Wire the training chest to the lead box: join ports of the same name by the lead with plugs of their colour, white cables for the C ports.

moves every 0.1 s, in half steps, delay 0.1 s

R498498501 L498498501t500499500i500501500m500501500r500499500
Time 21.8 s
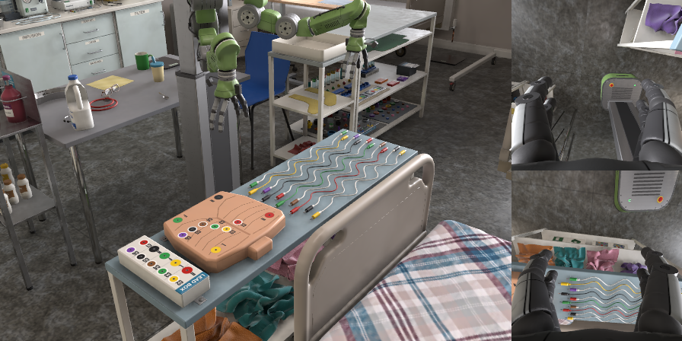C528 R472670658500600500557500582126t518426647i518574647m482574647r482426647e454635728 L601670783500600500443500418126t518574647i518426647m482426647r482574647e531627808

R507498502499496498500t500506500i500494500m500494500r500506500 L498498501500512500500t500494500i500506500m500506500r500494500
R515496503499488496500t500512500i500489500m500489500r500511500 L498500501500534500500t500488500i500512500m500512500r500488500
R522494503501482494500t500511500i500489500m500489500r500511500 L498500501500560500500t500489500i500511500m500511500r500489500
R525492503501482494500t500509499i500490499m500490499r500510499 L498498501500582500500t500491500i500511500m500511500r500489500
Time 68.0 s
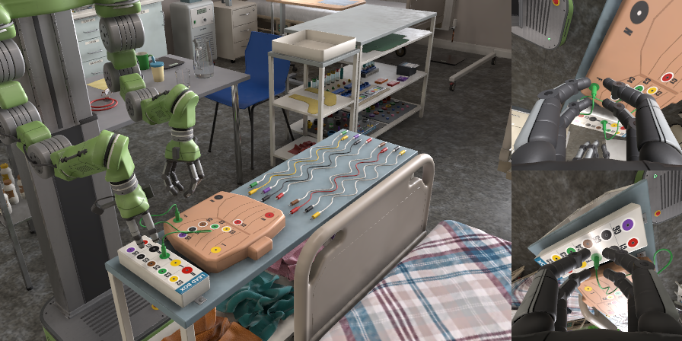C528 R423680508518598507463500593016t518484647i518516646m482517647r482483647e358646552 L445678565494598481595500470017t518516646i518484646m482483647r482517647e406642637

R421474482504500495500 L567482577492500503500
R417480480505500494500 L570484575492500503500
R416484479504498492500 L570486575494500502500
R416484479504498492500 L570486575493500500500
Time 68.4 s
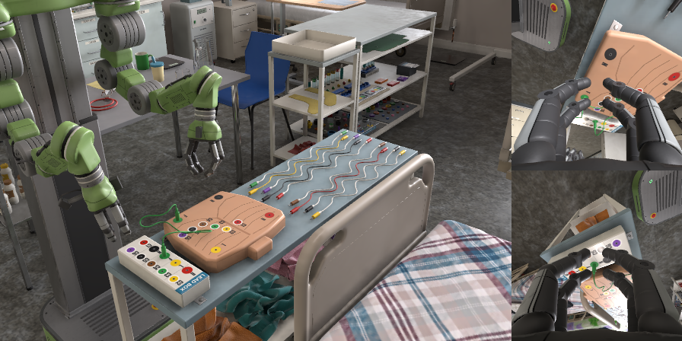C528 R406674503524597509463500593016t518484647i518516646m482517647r482483647e347646553 L460674581491596475595501469017t518516646i518484646m482483647r482517647e409640642

R414484480504500492500 L568484576491500502500
R418484482504500492500 L567484575492500503500
R427486483504500495500 L561486567494500502500
R440490488504500495500 L551490557494500499500
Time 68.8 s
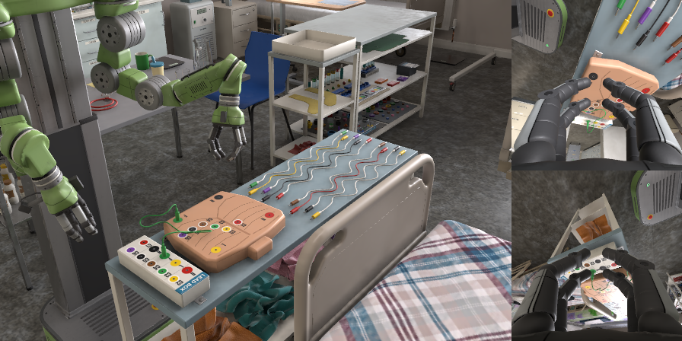C528 R389670499530595512463501593016t518484647i518516646m482517647r482483647e337643554 L475671597489594469595501469017t518516646i518484646m482483647r482517647e416637645

R465494494 L528494534
L506498511
L498498501
hold
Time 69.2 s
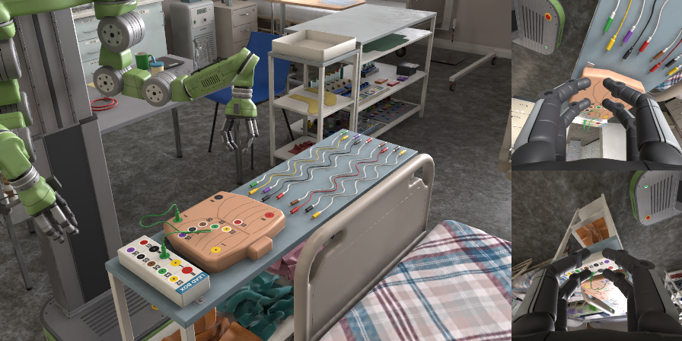C528 R383669498532594513463500593016t518484647i518516646m482517647r482483647e335641555 L481670603489594467595500469017t518516646i518484646m482483647r482517647e418636646

hold
L498500501
R498500501
hold
hold
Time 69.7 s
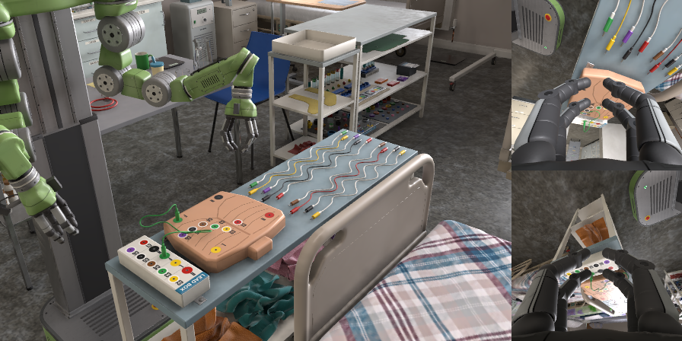C528 R383670498532594513463500593016t518484647i518516646m482517647r482483647e335641555 L481670603489594468595500469017t518516646i518484646m482483647r482517647e418636646

hold
B500504500
B501510500
B501517500
B502523500
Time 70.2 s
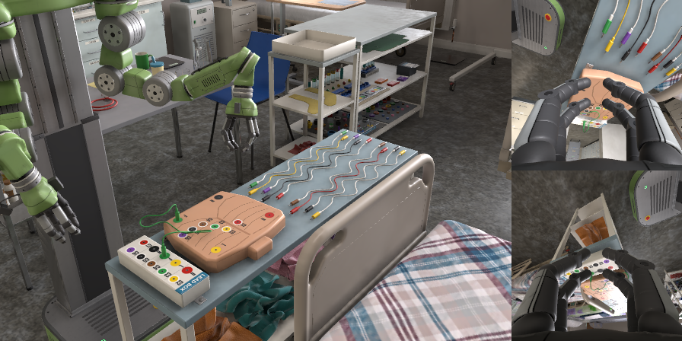C528 R385670500532594513463500593016t518484647i518516646m482517647r482483647e338641557 L483669605490594468595500469017t518516646i518484646m482483647r482517647e421636649

B503530500
B503537500
B503542500
B503547500
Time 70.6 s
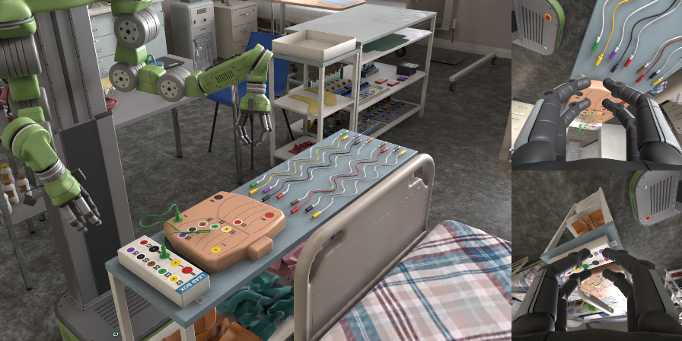C528 R397670510532594513463500593016t518484647i518516646m482517647r482483647e350642568 L495670615489594468595500469017t518516646i518484646m482483647r482517647e433636659

B504551501
B504555501
B505558500
B505562500
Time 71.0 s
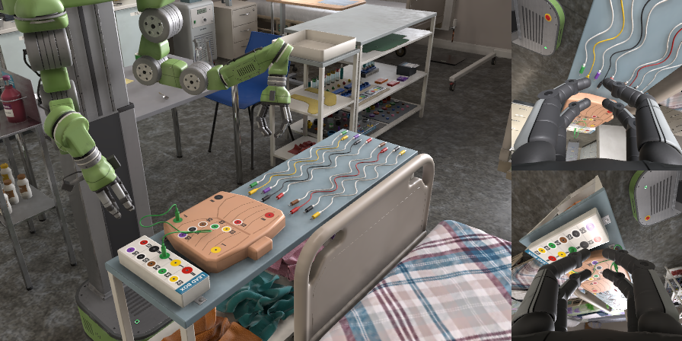C528 R415670527532594513462500593016t518484647i518516646m482517647r482483647e368642584 L513670632490594468595500469017t518516646i518484646m482483647r482517647e451636675

B505564500
B505565500
B505565500
B505565500
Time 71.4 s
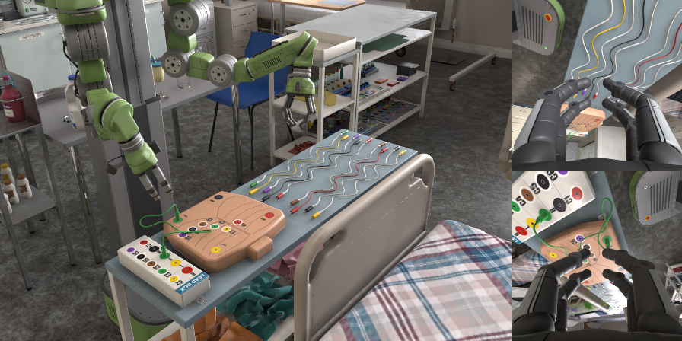C528 R434670544532594513462500593016t518484647i518516646m482517647r482483647e384641598 L532670649489594468595500469017t518516646i518484646m482483647r482517647e467636690

B505564500
B505562500
B504560501
B504558501
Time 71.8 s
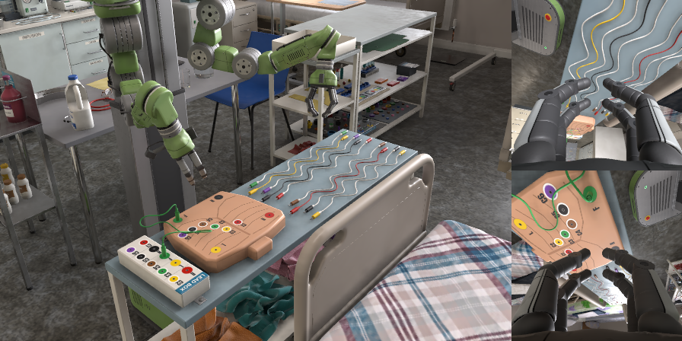C528 R455670563532594513462500593016t518484647i518516646m482517647r482483647e405642618 L553670668489594467595500469017t518516646i518484646m482483647r482517647e488636709

B504554500
B504549500
B504544500
B503539500
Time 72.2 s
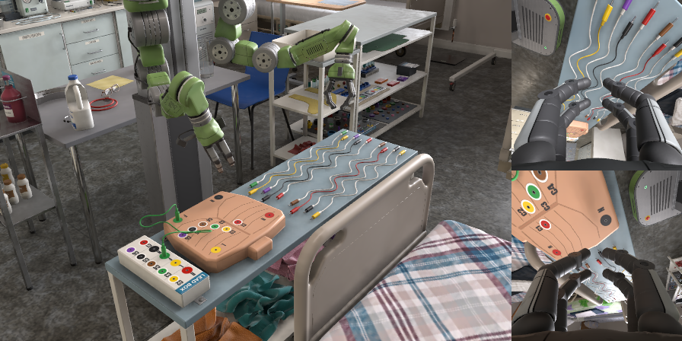C528 R474669580532594513462500593016t518484647i518516646m482517647r482483647e427642637 L572670686489594467595500469017t518516646i518484646m482483647r482517647e509636728

B503533500
B502527500
B502521500
B501514500
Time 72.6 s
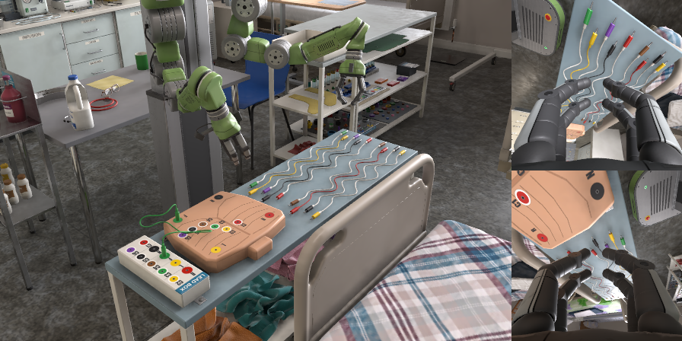C528 R484670589532594513462500593016t518484647i518516646m482517647r482483647e436641645 L582670694489594467595500469017t518516646i518484646m482483647r482517647e518636737

B500506500
hold
hold
hold
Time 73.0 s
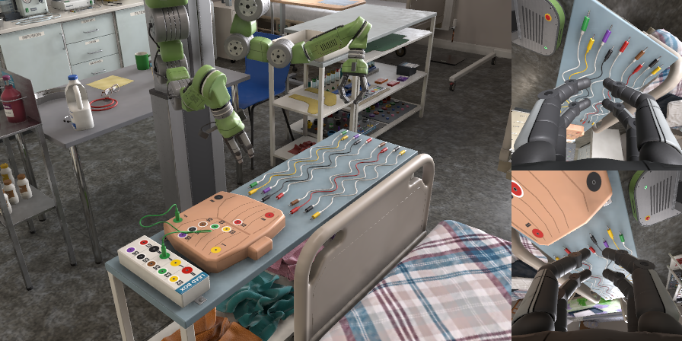C528 R484670590532594513462500593016t518484647i518516646m482517647r482483647e437641646 L582670695489594467595500469017t518516646i518484646m482483647r482517647e520636738

hold
hold
hold
hold
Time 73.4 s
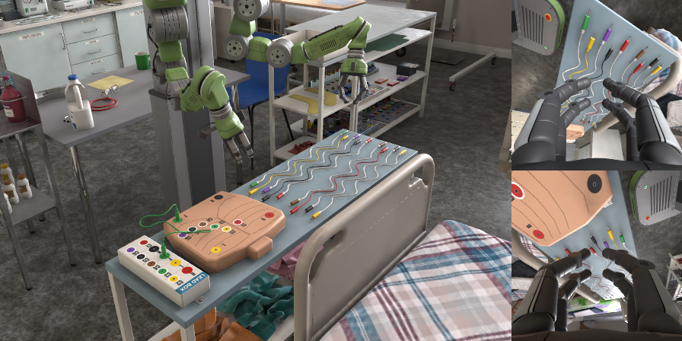C528 R484670589532594513462500593016t518484647i518516646m482517647r482483647e437642646 L582670695489594467595500469017t518516646i518484646m482483647r482517647e520636738

hold
R498500501498500501500
R507510510489496516500t500494500i500506500m500506500r500494500
R517522519477492533500t500489500i500511500m500510500r500490500
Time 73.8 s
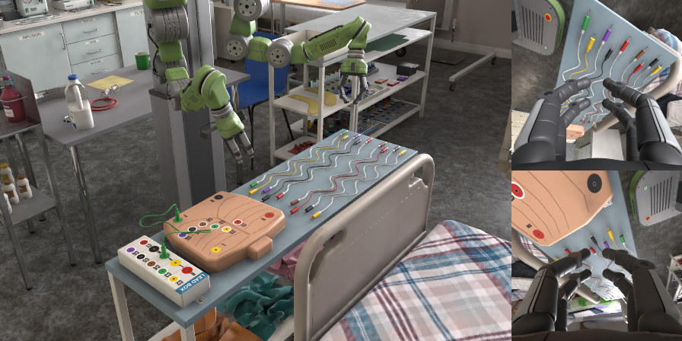C528 R485670589530595512462501593017t518483647i518516647m482517647r482483647e437642647 L582670695489594468595500469017t518516646i518484646m482483647r482517647e520636738

R527530529468488547500
R533534533463486554500m500506500r500494500
R535536533461486555500
R535538533461486555500
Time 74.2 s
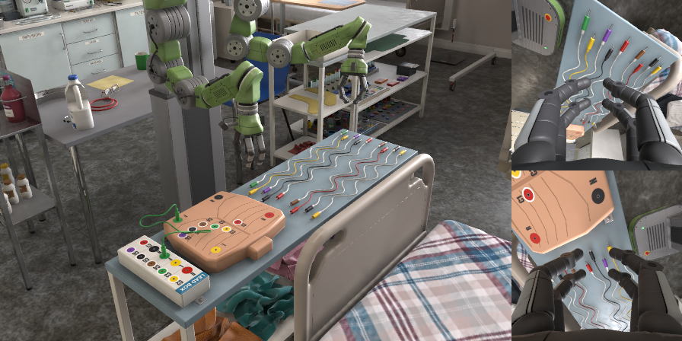C528 R491678596489598485451507587038t518473647i518527647m482527647r482473647e445643655 L582670695489594468595500469017t518516646i518484646m482483647r482517647e520636738

R535542536461484558500
R535544536460484556500
R535546536460486556500
R536546538461486555500
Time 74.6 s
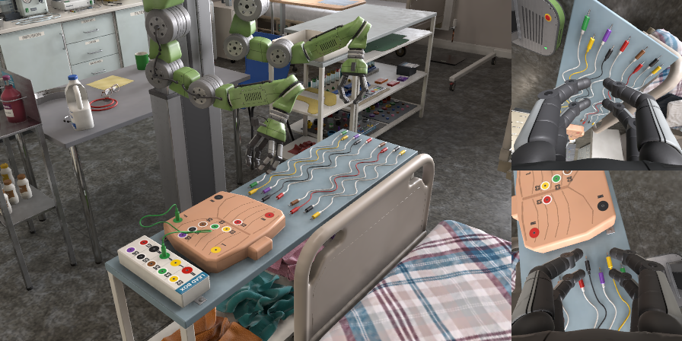C528 R498688602452576455438507578038t518473647i518527647m482527647r482473647e457645661 L582670695490594468595500469017t518516646i518484646m482483647r482517647e519636738

R534544535463486551500
R530542533467486545500e578492516
R522536526474488538500
R513526520481492527500
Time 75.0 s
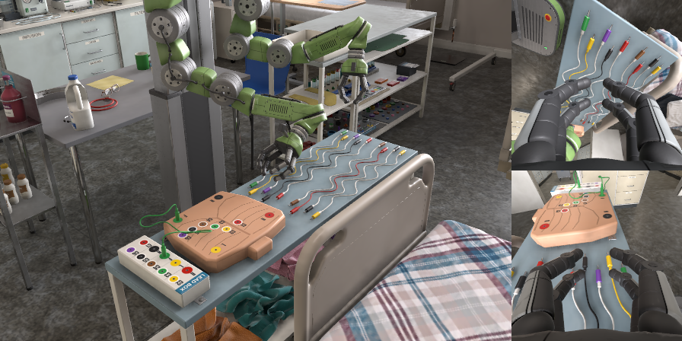C528 R505696609437541434429502570038t518473647i518527647m482527647r482473647e474643665 L583670695489594468595500469017t518516646i518484646m482483647r482517647e519636738

R503514510490496513500
hold
R497500500502500499500
R497498500
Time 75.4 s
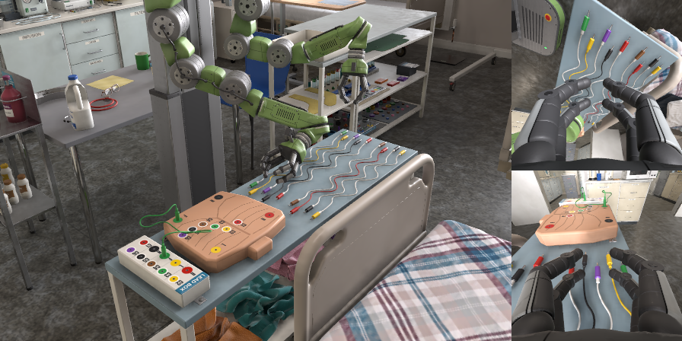C528 R506697610435534431427500569038t518473647i518527647m482527647r482473647e477644665 L583670695489594467595500469017t518516646i518484646m482483647r482517647e519636738

hold
R496502498t500503500i500497500m500497500r500503500
R488512491502498499500t500509500i500492500m500491500r500509500
R481520485t500505499i500494499m500493499r500507499
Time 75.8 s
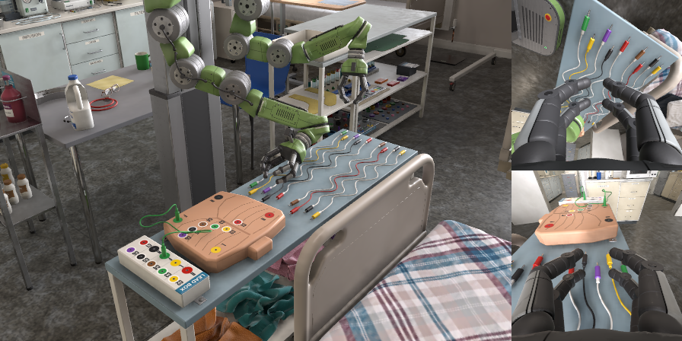C528 R506698609436534432427500569035t518475647i518526647m482526647r482474647e477644665 L583670695489594467595500469017t518516646i518484646m482483647r482517647e519636738

R481524485500498500500t500518493i500474490m500474490r500526490
R487524490500498500500t500504500i500497500m500497500r500503500
R494522495t500499501i500500501m500500501r500500501
R497518500t500511496i500485494m500484493r500516493
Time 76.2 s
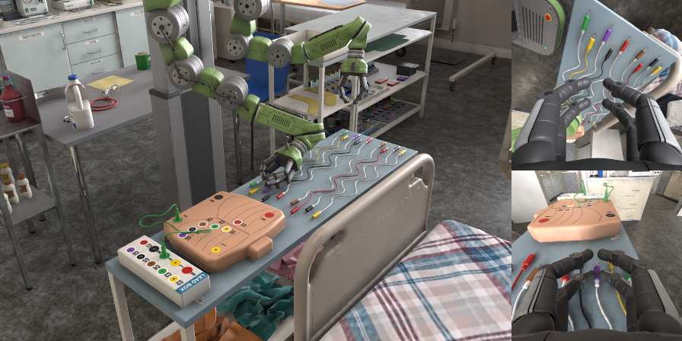C528 R503704607436534431426500568013t518485645i518514645m482513645r482487645e475648664 L582670695489594467595500469017t518516646i518484646m482483647r482517647e519636738

R498512501t500499501i500503502m500503502r500497502
R498506501t500505498i500492497m500490496r500509496
R496506501t500492504i500511505m500506503r500493503
Rt500495502i500508503m500506502r500493502
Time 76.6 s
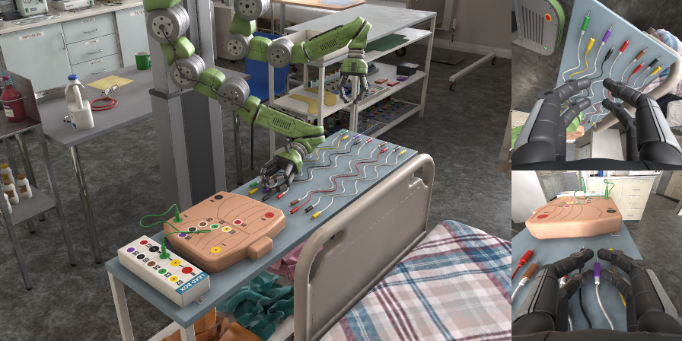C528 R503706607437534431426500567003t518489644i518508644m482512645r482488645e476648664 L582670695489594467595500469017t518516646i518484646m482483647r482517647e519636738

Rm500507502r500492503
Rm500507502
Rt500496500i500504500m500499501r500502501
Rm500479490r500521490
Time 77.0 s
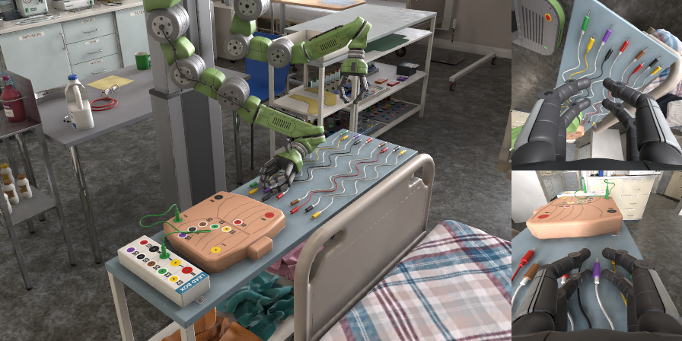C528 R503705607437534431426500567016t518484646i518516647m482515646r482485646e476648664 L582670695489594467595500469017t518516646i518484646m482483647r482517647e519636738

hold
Rm499483491r499516491
Rm499484492r499515492
Rm499485492r499515493
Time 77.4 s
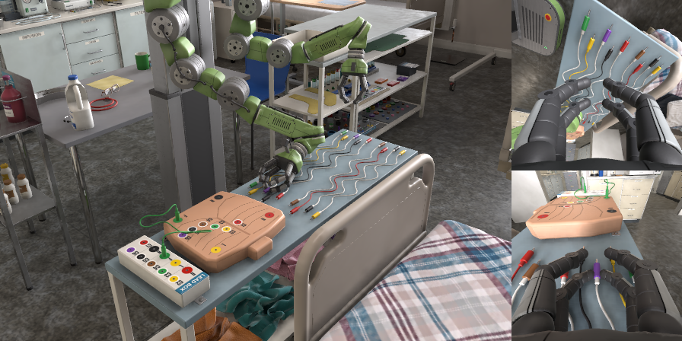C528 R503706607437534431426500567023t518480646i518519646m482511644r482489644e476649664 L582670695489594467595500469017t518516646i518484646m482483647r482517647e519636738

Rm498485493r498515493
hold
hold
hold
R496480501503500498500 L492506493512502493500t500504501i500496501m500496500r500504500
